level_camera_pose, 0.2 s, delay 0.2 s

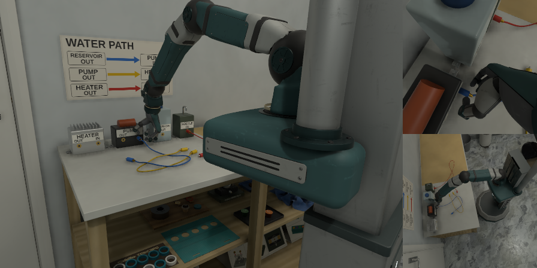R -254 300 1063, -70 71 -2, 65 65 38, 19, tips 17 22 107, 17 69 107, 6 43 67. Base. Camera 338, 0 25 97, 100 -2 0
R437575516430571498565565538019t500500500i500500500m500500500 B500500500

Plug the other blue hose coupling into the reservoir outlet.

R441570513430571498566565537015t500503499i500499500m500500506
